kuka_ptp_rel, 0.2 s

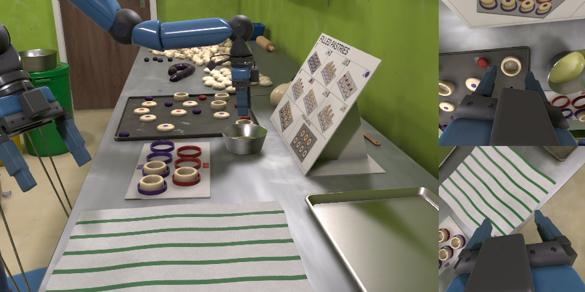R joints 45 -3 132 9 -96 -13, 395 -478 171, 50 -27 -82, -48 -88 0, 94. L joints -4 41 54 0 -92 -3, 680 176 69, 6 -1 -100, -12 -99 0, 63. Torso joints 702. Base. Camera 681 -1099 456, -5 93 -37, 100 5 -1

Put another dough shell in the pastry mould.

L: PTP_REL {A1 0.10, A2 0.16, A3 -0.87, A4 0.01, A5 0.72, A6 -0.10}
